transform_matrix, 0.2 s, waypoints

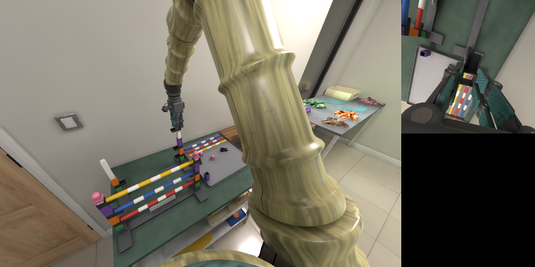R 775 -270 338, 0 0 -100, 99 11 0, 26. Base. Camera 126 -45 744, 71 -42 -57, -51 -86 0
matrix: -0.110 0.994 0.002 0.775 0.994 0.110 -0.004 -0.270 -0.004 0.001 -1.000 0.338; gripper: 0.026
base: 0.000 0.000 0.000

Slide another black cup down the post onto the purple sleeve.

matrix: -0.117 0.993 0.002 0.775 0.993 0.117 -0.004 -0.270 -0.004 0.001 -1.000 0.324; gripper: 0.019
base: 0.001 0.000 -0.001
